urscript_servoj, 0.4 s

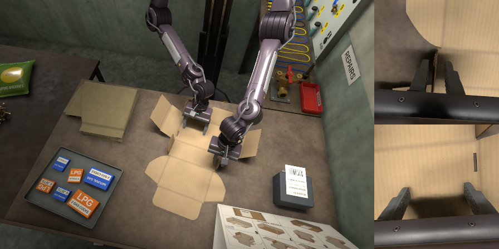R joints 21 5 -49 67 -5 -67 62, 522 -13 17, 34 -6 -94, -17 -99 0, 85. L joints 55 -3 -28 14 -29 -50 37, 672 107 57, 21 -3 -98, -17 -99 0, 23. Torso joints 916. Base. Camera 969 7 857, -48 -6 -87, -18 98 3
servoj([0.3719, 0.0804, -0.8499, 1.1726, -0.0794, -1.1699, 1.0800]) # right
rq_move(59) # right
servoj([0.9676, -0.0593, -0.4947, 0.2409, -0.5148, -0.8715, 0.6519]) # left
rq_move(201) # left
set_torso([0.916])
set_base([0.000, 0.000, 0.0000])

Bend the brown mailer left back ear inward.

servoj([0.3782, 0.0708, -0.8547, 1.1231, -0.0766, -1.1324, 1.0804]) # right
servoj([0.9967, -0.0811, -0.4551, 0.1741, -0.4693, -0.8640, 0.5864]) # left
rq_move(215) # left
set_torso([0.915])
set_base([0.000, 0.000, 0.0003])
